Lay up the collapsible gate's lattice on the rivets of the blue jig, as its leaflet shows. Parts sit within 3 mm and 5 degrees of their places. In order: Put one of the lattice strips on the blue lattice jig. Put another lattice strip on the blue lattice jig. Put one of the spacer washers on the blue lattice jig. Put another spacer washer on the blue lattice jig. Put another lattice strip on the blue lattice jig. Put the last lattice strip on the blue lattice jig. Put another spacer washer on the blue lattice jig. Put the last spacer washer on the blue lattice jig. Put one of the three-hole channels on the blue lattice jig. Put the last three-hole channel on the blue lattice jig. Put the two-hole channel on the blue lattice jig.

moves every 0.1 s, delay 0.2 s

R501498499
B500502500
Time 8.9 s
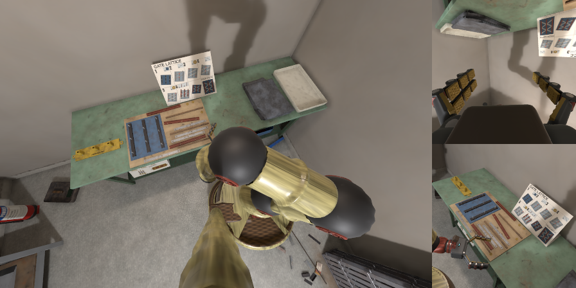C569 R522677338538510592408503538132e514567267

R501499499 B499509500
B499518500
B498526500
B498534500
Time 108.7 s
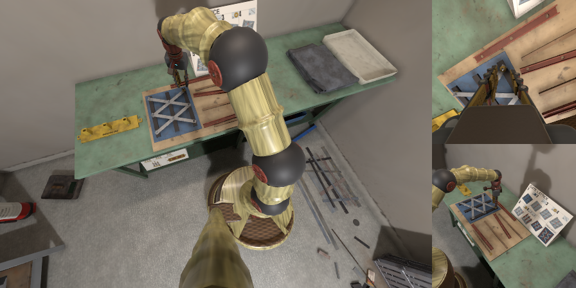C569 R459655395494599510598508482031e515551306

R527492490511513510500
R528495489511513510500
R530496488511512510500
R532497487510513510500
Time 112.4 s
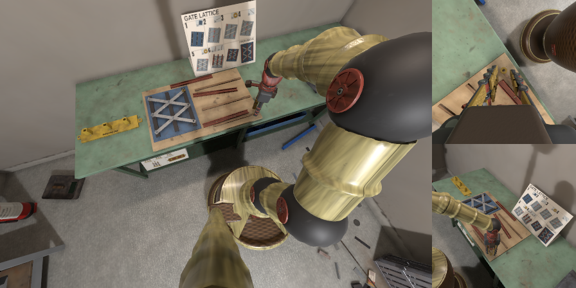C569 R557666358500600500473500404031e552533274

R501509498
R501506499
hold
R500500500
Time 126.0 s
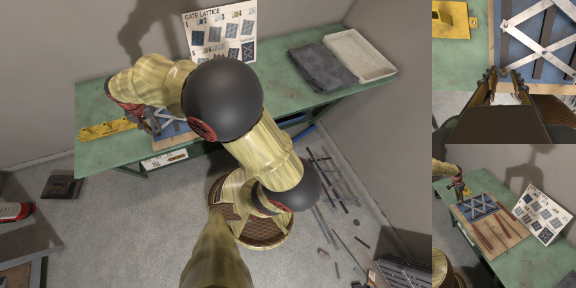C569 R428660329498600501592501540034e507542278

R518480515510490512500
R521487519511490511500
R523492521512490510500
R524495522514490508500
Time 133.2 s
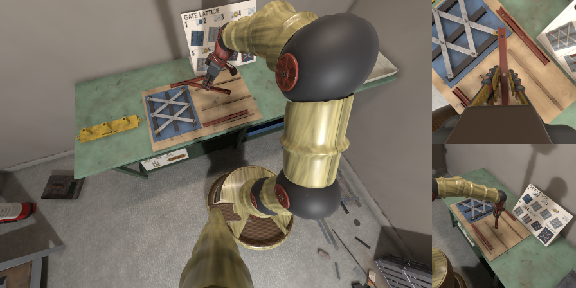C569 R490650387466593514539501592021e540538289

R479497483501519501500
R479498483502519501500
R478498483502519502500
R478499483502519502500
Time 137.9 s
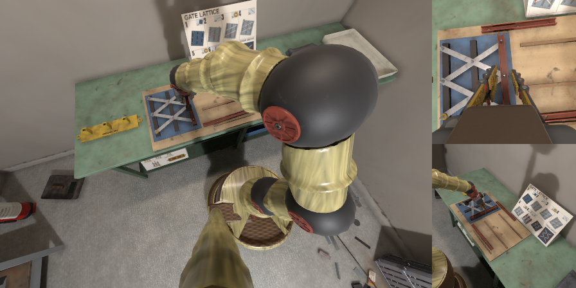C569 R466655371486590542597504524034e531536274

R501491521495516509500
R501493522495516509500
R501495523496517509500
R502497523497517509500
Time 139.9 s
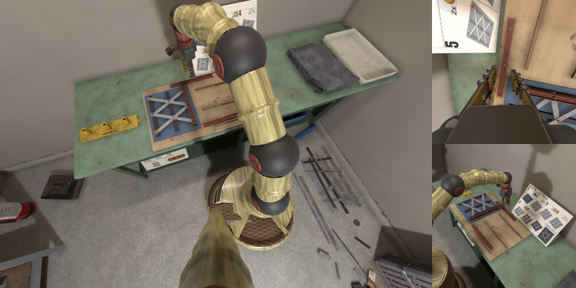C569 R466656415495599511546512412034e517556316

R502506501495508498500
R502504500496505499500
R501502499
hold
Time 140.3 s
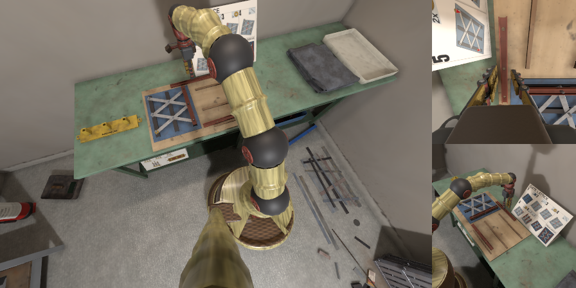C569 R467660417500600501533501406034e514564324

hold
hold
R499504499
R498510499
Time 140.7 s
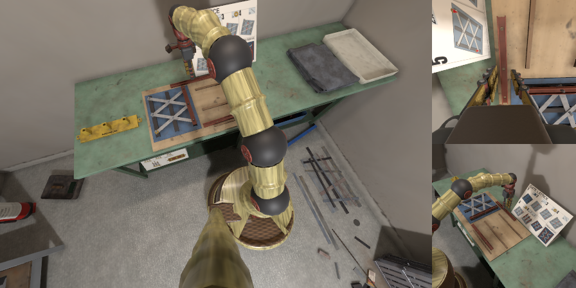C569 R467661417500600500532500405034e513566325

R499513499
R500511499
R501510499
R501510499
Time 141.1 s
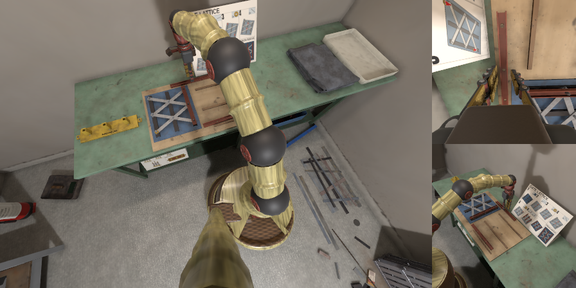C569 R466666417500600499532499405034e513567326

R501509499
R501506499
R501502499
hold
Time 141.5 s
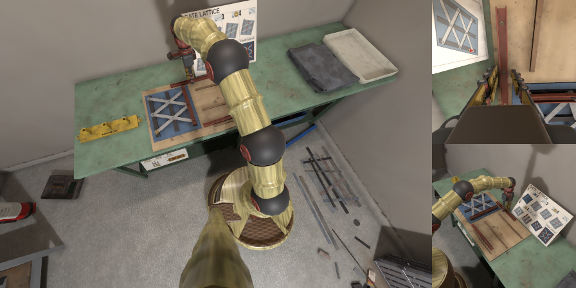C569 R466670417500600500532500405034e512569327

hold
R501498499500500500481
hold
hold
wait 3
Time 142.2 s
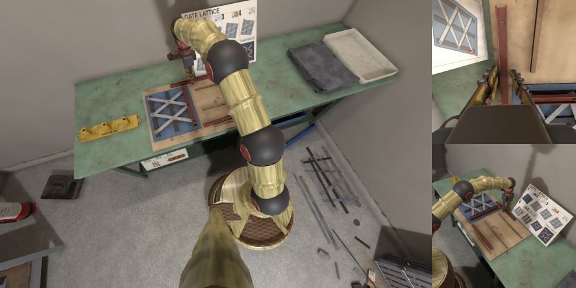C569 R466671417500600500532500405034e512569327

hold
hold
hold
hold
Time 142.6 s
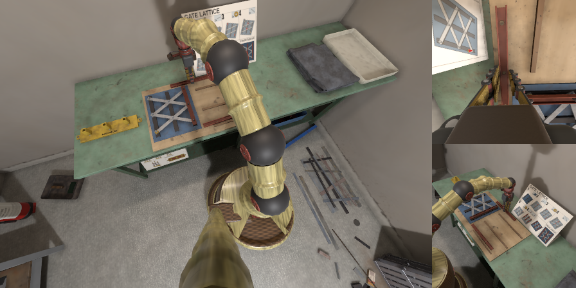C569 R466671417500600500532500405022e512569327

R501486499501500500504
R501474498501499500500
R499462496500492500500
R496460492500485500500
R490464486500482500500
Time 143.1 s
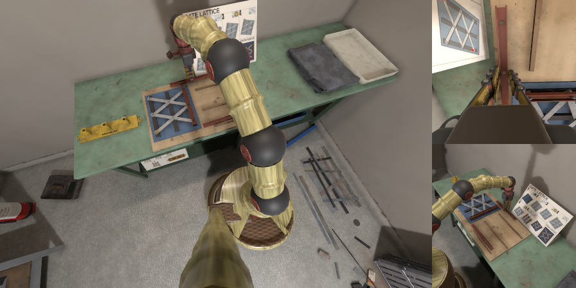C569 R466667416500600500533500405022e513567325

R485471478500481499500
R480480472500480499500
R478488468499481500500
R477494468499481500500
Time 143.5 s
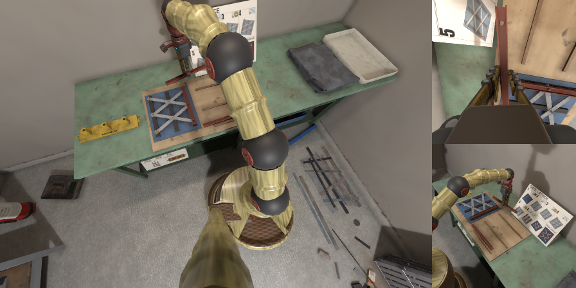C569 R462653411500600501555500416022e512561320

R478496468499481500500
R477497468500481500500
R477497467500481500500
R477497467499481500500
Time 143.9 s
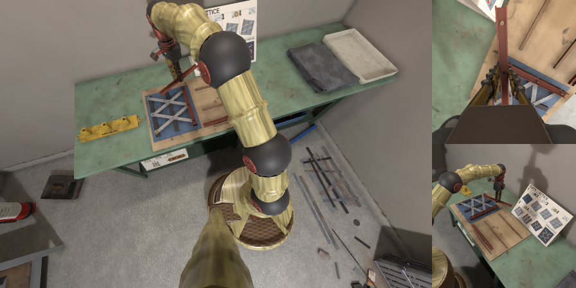C569 R452650398501600500576500435022e509556313

R477497468499481500500
R477497468499481500500
R477497468500480500500
R477497467500481500500
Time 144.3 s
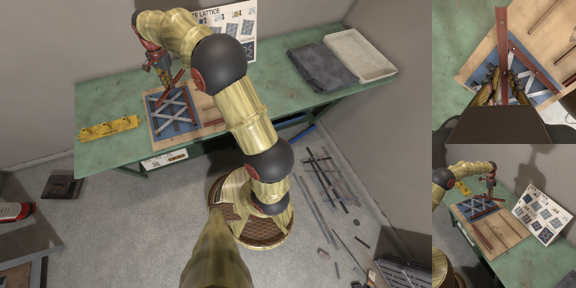C569 R442650385501600500591499459022e506553306

R477498467500481500500
R477499467499481501500
R478501468499481500500
R478504469500481500500
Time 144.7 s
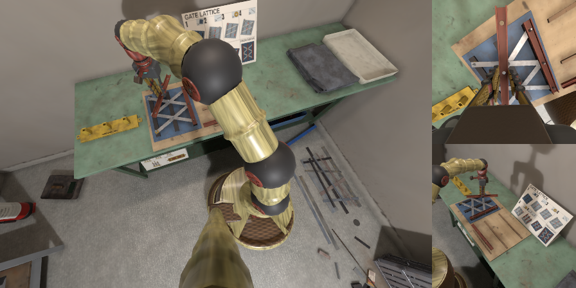C569 R432650372501600501599499487022e503551299

R478507470500481500500
R483511475499484500500
R489514483499487500500
R495514491500490501500
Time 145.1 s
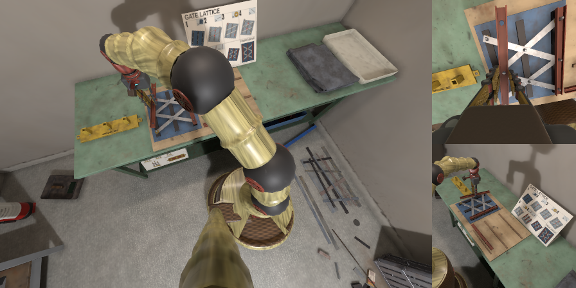C569 R422653359501600501599499515022e499551294

R499510495500493501500
R501503497
R501498499500499500500
hold
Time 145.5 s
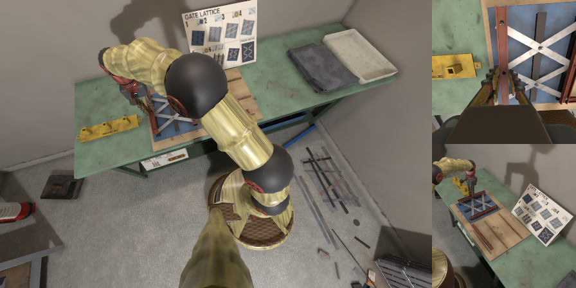C569 R419659354501600500595499531022e497552293

hold
R501498499
R500500499500500501500
R500501499
R501502499
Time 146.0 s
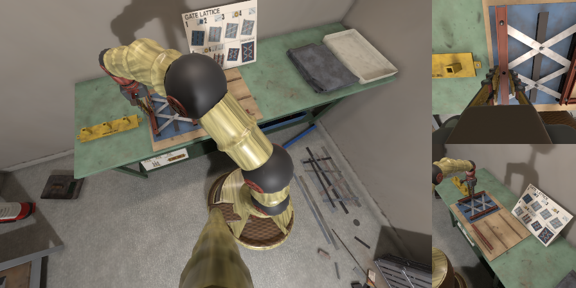C569 R419660354501600500595499532022e497552293

R501502499
R501502499
R501502499
R501502499
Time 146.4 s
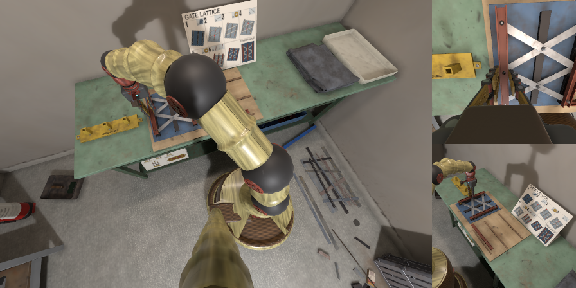C569 R419662354500600500595500532022e496553294

R501503499
R501503499
R501502499
R501500499
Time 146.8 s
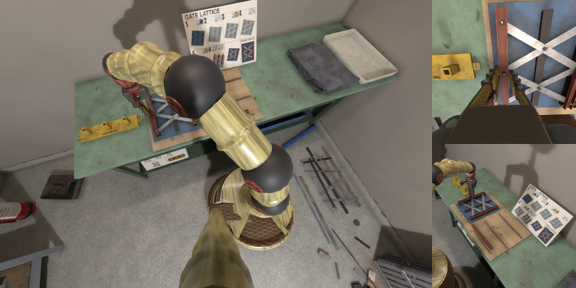C569 R419664354500600500595500532022e496553294

hold
hold
R501498499500500500510
hold
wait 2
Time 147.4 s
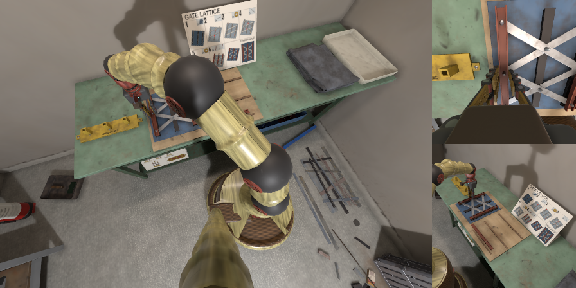C569 R419665354500600500595500532022e495554294

hold
hold
R502493499
R502481499
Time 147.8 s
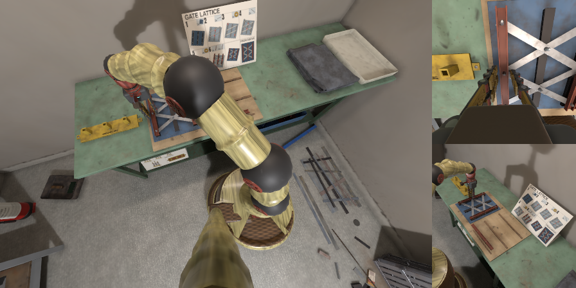C569 R419665354500600500595500532032e495554294

R504472499502503503500
R508470499506507507500
R515474499509511509500
R522480499509512510500
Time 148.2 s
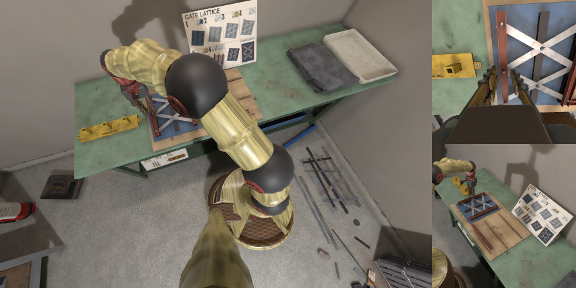C569 R419659354499600501595501530032e498551292

R526487499508512511500
R528492499508512512500
R529494498508511513500
R529495498507511513500
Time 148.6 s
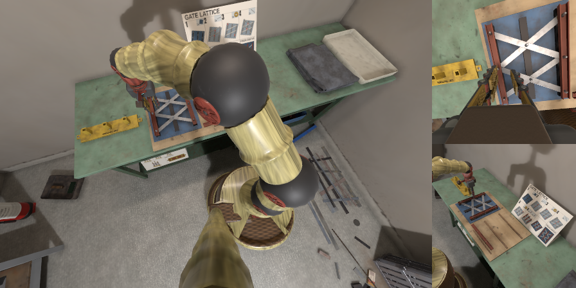C569 R427651354486598515598512515032e512541283

R530496498506511513500
R531498499505512513500
R535498498503513511500
R541498498500515508500
